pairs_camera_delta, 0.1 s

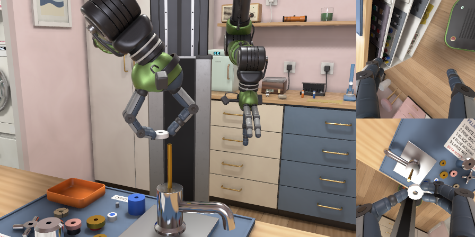R -32 33 643, 4 97 24, -97 10 -22, 23, tips 0 -22 129, 12 17 131, -12 18 131. L 214 56 1047, -2 97 -23, 3 23 97, 126, tips 0 75 145, 12 -74 147, -12 -74 147. Base. Camera 375, 0 -97 -22

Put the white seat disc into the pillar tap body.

R: position x=+18 y=+0 z=-16 rotation rx=-0.1 ry=+2.5 rz=+0.4 grip=-15 thumb thumb_x=+0 thumb_y=+2 thumb_z=-1 index index_x=+0 index_y=-3 index_z=-1 middle middle_x=+0 middle_y=-3 middle_z=-1 | L: position x=+0 y=+0 z=+0 rotation rx=+0.1 ry=+0.0 rz=+0.0
